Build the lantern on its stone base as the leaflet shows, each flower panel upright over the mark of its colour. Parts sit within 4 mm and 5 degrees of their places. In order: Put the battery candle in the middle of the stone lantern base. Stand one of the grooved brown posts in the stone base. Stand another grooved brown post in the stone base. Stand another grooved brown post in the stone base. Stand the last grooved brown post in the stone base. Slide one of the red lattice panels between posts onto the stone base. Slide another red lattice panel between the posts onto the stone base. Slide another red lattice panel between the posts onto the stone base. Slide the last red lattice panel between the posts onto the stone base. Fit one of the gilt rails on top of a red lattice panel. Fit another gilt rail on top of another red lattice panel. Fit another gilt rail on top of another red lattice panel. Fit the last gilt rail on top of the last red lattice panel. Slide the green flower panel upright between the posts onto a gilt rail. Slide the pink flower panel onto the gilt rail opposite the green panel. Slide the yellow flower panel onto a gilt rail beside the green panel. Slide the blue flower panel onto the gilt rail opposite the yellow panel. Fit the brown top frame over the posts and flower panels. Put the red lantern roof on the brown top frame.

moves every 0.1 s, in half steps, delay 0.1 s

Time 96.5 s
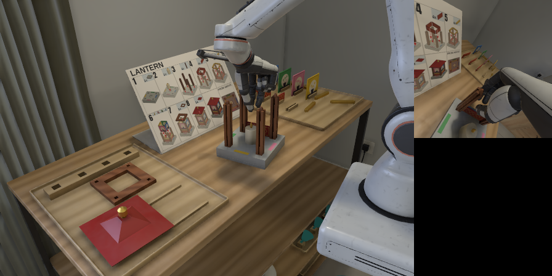C529 R531604501507600506555491583009t521551676i534581677m509582677r486561580l469559572e583493408

R530460517500484500500i500502501r500495507l501498505
R540476524500476500500r500496506l502497505
R549486532500468500500m500500501r500498505l501498504
R554496537500464500500t500499501r500500503l501498504
R552504543500464500500r500500503
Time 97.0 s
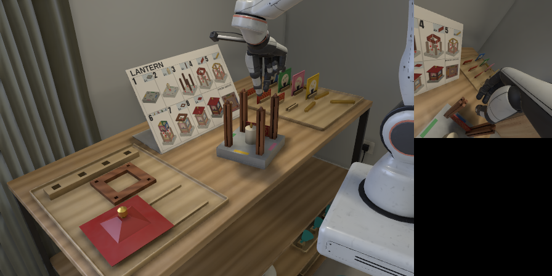C529 R539596507507600506538492592012t521550676i534584678m509583678r486556589l470555580e592491403

R549510550502464502500t500499500r500500502l500500502
R545516552502464502500r500501502l500501502
R543520554502462502500r500501502
R538522559502462502500l500501501
R533522555502466502500
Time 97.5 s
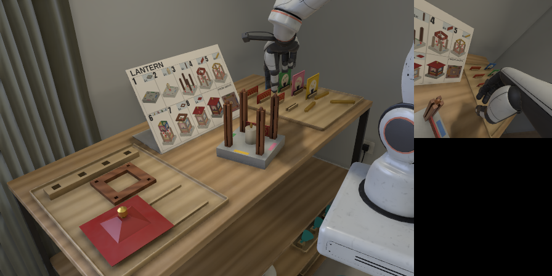C529 R553600521504600506500494600013t521549676i534584678m509583678r486557594l470555584e595491403

R525518548502472500500
R518514541504478502500
R515512537504482502500
R515514537502482502500
R513514537502482500500
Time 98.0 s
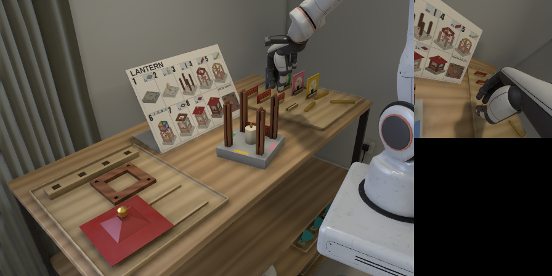C529 R558605533502600507477494597013t521549676i534584678m509583678r486557594l470555584e594493413

R513516537502484500500
R511516535500484502500
R509516537500482502500
R508518543502480500500
R509522549502478502500
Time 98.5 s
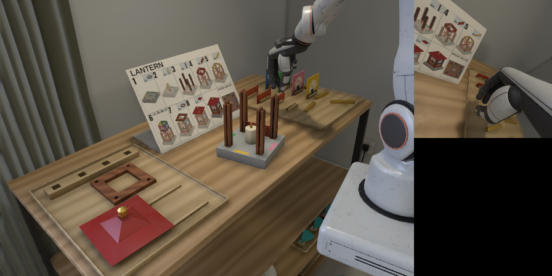C529 R561610544501600507460494591013t521549676i534584678m509583678r486557594l470555584e594496425

R507524554502476502500
R506530566500470502500
R505534576500468502500
R503536572502470502500
R500532560502476502500
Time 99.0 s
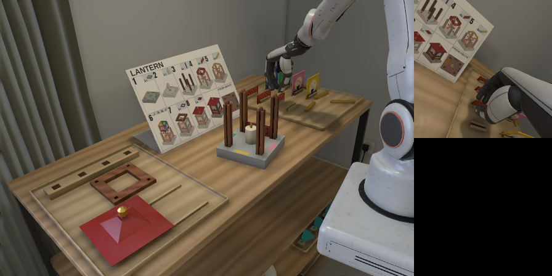C529 R563618562500600507437495578013t521549676i534584678m509583678r486557594l470555584e595507446

R498526538502484502500
R500520522502492502500
R499510508502496502500
hold
R500498498
